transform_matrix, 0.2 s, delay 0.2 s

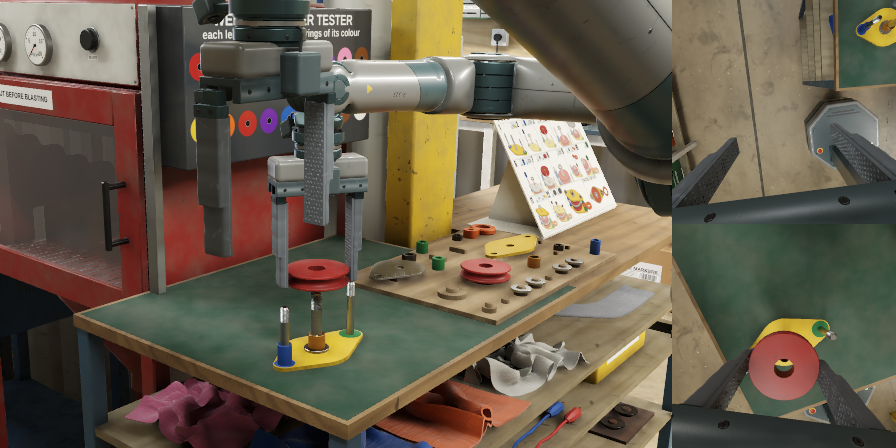R 591 103 119, 0 0 -100, -56 -83 0, 90. L 409 418 282, 0 0 -100, 0 -100 0, 128. Base. Camera -68 985 474, 56 -79 -25, -81 -58 2
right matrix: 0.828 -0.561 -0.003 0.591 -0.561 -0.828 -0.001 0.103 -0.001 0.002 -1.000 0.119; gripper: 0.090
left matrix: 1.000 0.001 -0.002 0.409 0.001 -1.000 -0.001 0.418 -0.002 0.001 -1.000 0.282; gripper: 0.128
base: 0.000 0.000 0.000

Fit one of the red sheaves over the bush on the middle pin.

right matrix: 0.823 -0.568 0.003 0.592 -0.568 -0.823 0.004 0.101 0.000 -0.005 -1.000 0.092; gripper: 0.080
left matrix: 1.000 0.001 0.000 0.408 0.001 -1.000 0.000 0.419 0.000 0.000 -1.000 0.282
